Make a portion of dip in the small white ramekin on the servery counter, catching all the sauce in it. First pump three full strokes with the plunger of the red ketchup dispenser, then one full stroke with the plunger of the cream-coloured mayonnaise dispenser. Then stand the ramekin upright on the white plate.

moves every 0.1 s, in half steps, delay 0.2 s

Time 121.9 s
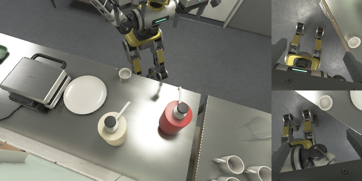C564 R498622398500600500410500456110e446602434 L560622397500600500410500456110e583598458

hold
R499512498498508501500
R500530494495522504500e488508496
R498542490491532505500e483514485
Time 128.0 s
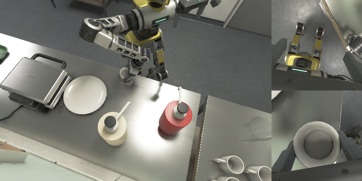C564 R489710383450587499499500600076e453626386 L560622397500600500410500456110e583598458

R534500465500462500500e529500487
R534500465500462500500e514518482
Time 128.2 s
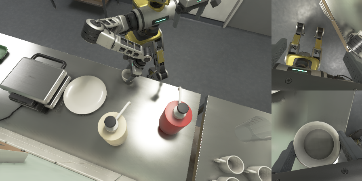C564 R492710379451587492485500599076e456626385 L560622397500600500410500456110e583598458

R534498465500462500500e513516484
R534500467500464500500
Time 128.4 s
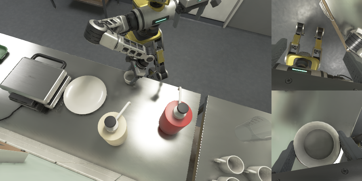C564 R496710375452587485471500596076e459626384 L560622397500600500410500456110e583598458

R537500468500464500500
R540500470499462498500
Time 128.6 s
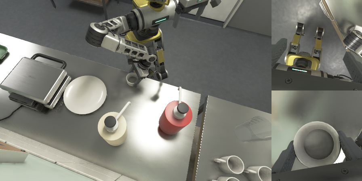C564 R499710372455587479458500591076e460628382 L560622397500600500410500456110e583598458

R538500470499462498500
R538498470500462500500
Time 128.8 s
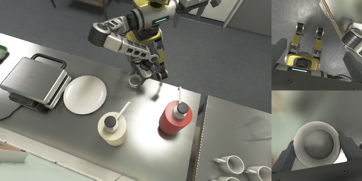C564 R504710368458587473446500584076e463627381 L560622397500600500410500456110e583598458

R540498470500462500500
R540500471500462500500
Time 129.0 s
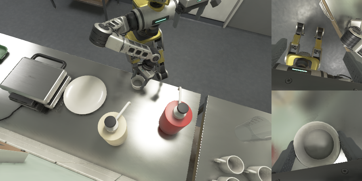C564 R508710365463587467434500575076e465627381 L560622397500600500410500456110e583598458

R541500473500464500500e510506492
R542498475500464500500
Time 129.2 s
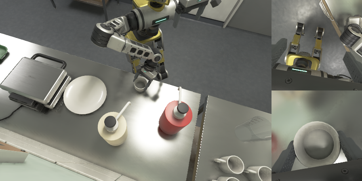C564 R512710362468587462424500565076e467627380 L560622397500600500410500456110e583598458

R542500475499462498500
R542500475499462498500
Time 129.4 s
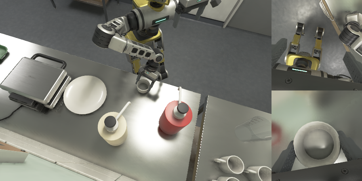C564 R517710359473587458416500554076e468627379 L560622397500600500410500456110e583598458

R543500477500462500500
R545498478500462500500
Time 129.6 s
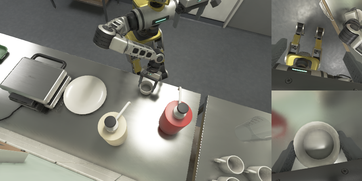C564 R521710357480587455409500541076e469628379 L560622397500600500410500456110e583598458

R546498480500464500500
R544500481500464500500
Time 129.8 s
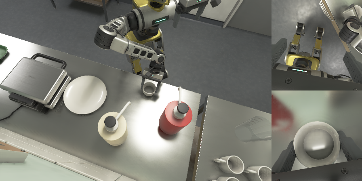C564 R526710354486587452404500528076e470628379 L560622397500600500410500456110e583598458

R544500481499462498500
R545498483499462498500e502512493
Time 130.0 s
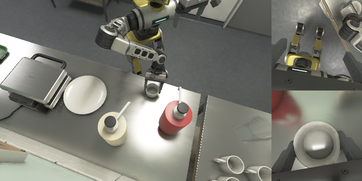C564 R531710352492587451401500515076e471628378 L560622397500600500410500456110e583598458

R545498484500462500500
R545500484500464500500
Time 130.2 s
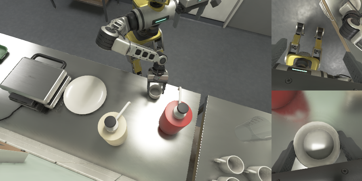C564 R536710350500587450400500500076e472628378 L560622397500600500410500456110e583598458

R545500484500462500500
R546498486500462500500
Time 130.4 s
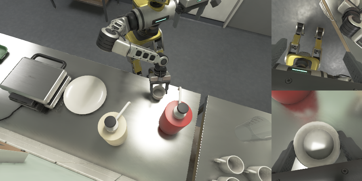C564 R541710349507587451401500486076e472630377 L560622397500600500410500456110e583597458

R547498488499464498500
R547500488499464498500
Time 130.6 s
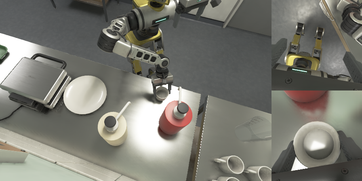C564 R546710347513587452404500472076e473630376 L560622397500600500410500456110e583597458

R544504487500462500500e507518491
R543508483500464500500e508524488
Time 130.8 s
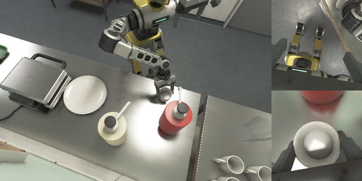C564 R551710346520587454409500459076e475631376 L560622397500600500410500456110e583597458

R537514479500478500500e515534483
R532520477499492498500e514546480
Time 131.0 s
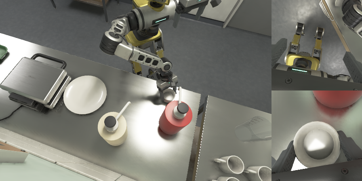C564 R556711344526587458415500447076e476633375 L560622397500600500410500456110e583597458

R519520482499498498500e507538484
R506514489e503520492
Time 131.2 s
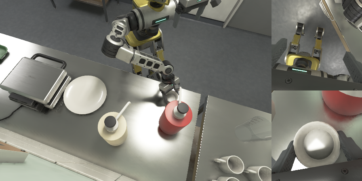C564 R560712342529587460419500442076e477636373 L560622397500600500410500456110e583598458

R500506496
hold
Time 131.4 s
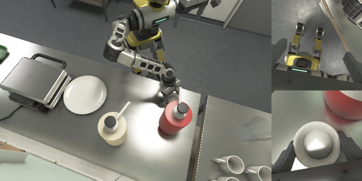C564 R562715340530587460419500441076e478641371 L560622397500600500410500456110e583598458

hold
hold
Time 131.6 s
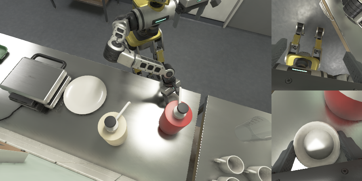C564 R562715340530587460419500441076e478642371 L560622397500600500410500456110e583598458

hold
R500500500500500500534
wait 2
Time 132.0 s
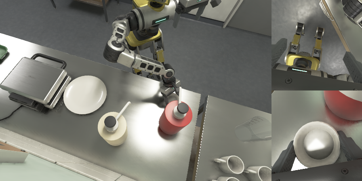C564 R562715340530587460419500441076e478642371 L560622397500600500410500456110e583598458

hold
R499498503
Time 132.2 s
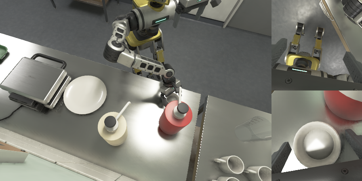C564 R562715340530587460419500441110e478642371 L560622397500600500410500456110e583598458

R494482513
R485458523
R478430532
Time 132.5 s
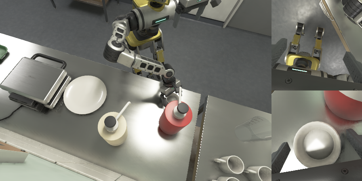C564 R562715340530587460419500441110e478641371 L560622397500600500410500456110e583598458

R475410535e460462524
R479398530497500499500e459462527
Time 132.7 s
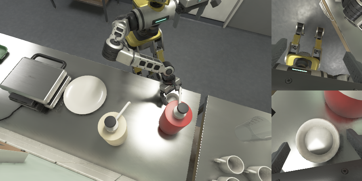C564 R560711342530586460419500441110e476639372 L560622397500600500410500456110e583598458

R485392521492500497500e464462529
R491386510492500495500e470464529
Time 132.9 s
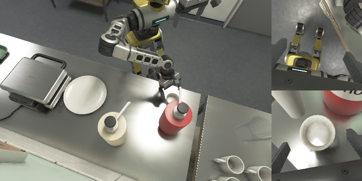C564 R557701346530586459419500441110e472635375 L560622397500600500410500456110e583598458

R496386500492500495500e478468526
R498388479491500493500e487472522
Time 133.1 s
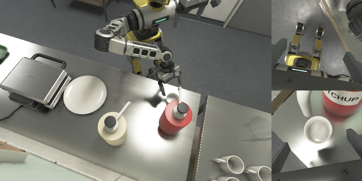C564 R556690349531585457419500441110e467630378 L560622397500600500410500456110e583598458

R498394462491500493460e494478517
R499406442492500495460e503486507
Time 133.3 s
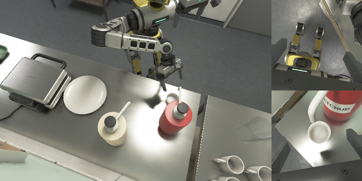C564 R555677349533583455419500441110e465627381 L560622397500600500410500456110e583598458

R501418425492500495460e513494499
R502438407491500493460e521502492
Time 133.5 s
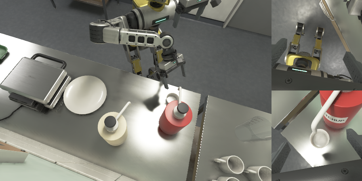C564 R555666345536580452419500441108e464625383 L560622397500600500410500456110e583598458

R503452396489500494460e525508488
R501464392489500494462e532510483
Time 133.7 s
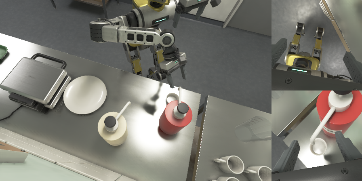C564 R555656337537578450419500441068e465624383 L560622397500600500410500456110e583597458

R502474394491500493500e535514480
R502496416492502495500e530518482
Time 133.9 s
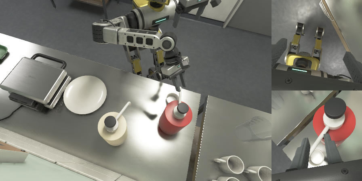C564 R555651326539575447419500441028e468624381 L560622397500600500410500456110e583598458

R501514442
R502514471497500499500
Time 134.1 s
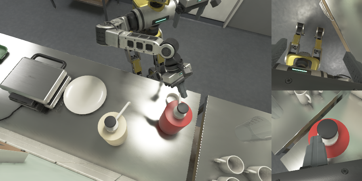C564 R556648315541573445420500441000e472626379 L560622397500600500410500456110e583597458

R501504491
hold
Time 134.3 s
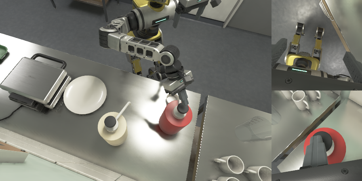C564 R556649308541571443419500441000e475628378 L560622397500600500410500456110e583598458

hold
R500512500
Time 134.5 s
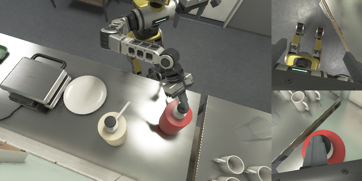C564 R556650307542571443419500441000e475628377 L560622397500600500410500456110e583598458

R498524501
R498532501
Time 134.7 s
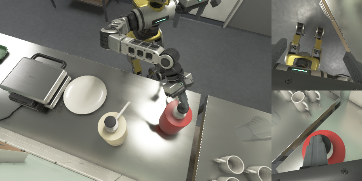C564 R556650307542571443419500441000e475628377 L560622397500600500410500456110e583598458

R500534500
R500538500
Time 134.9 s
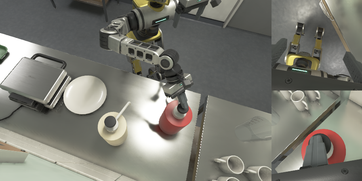C564 R556652307542571443419500441000e474629377 L560622397500600500410500456110e583598458

R500540500
R500538500
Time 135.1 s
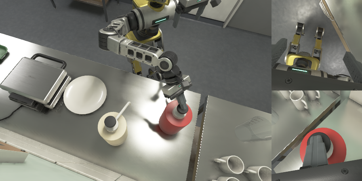C564 R556655307542570443419500441000e473630377 L560622397500600500410500456110e583598458

R500532500
R499526498
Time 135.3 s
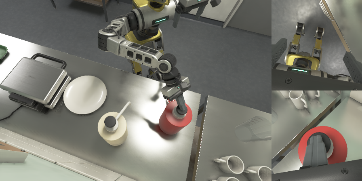C564 R556658307542570442419500441000e472631377 L560622397500600500410500456110e583598458

hold
hold
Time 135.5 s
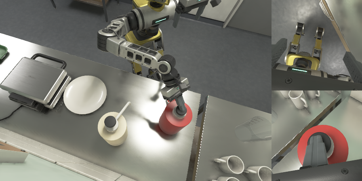C564 R556659307543569442419500441000e472631377 L560622397500600500410500456110e583598458

hold
hold
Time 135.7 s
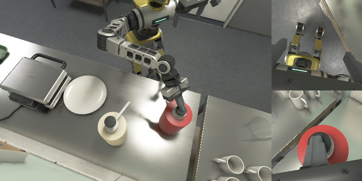C564 R556659307543569442419500441000e472631377 L560622398500600500410500456110e583598458

R499522498
R499502498
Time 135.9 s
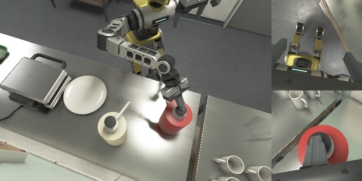C564 R556659307543569442419500441000e471631377 L560622398500600500410500456110e583598458

R499480498e513494499
R501460497e515492501
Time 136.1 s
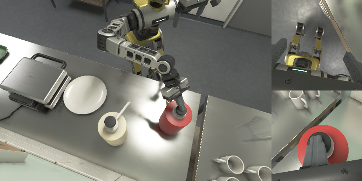C564 R556659307543569442419500441000e471631377 L560622398500600500410500456110e583598458

R502458499
R502474499
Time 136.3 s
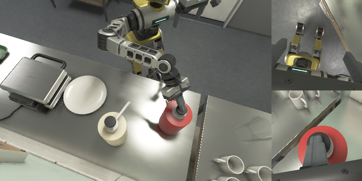C564 R556657307542570442419500441000e472630377 L560622397500600500410500456110e583598458

R502492499
R500516500
